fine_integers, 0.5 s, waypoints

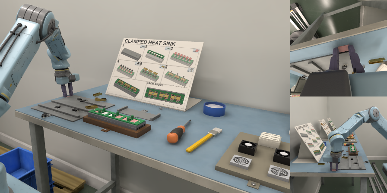R 587 277 8, 3 -9 -100, 100 -5 4, 23. Base. Camera -156 -639 335, 81 52 -28, 54 -84 2
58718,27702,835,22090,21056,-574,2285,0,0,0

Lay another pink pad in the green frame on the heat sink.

58729,27717,1241,22090,21049,-628,3273,-1,-14,0
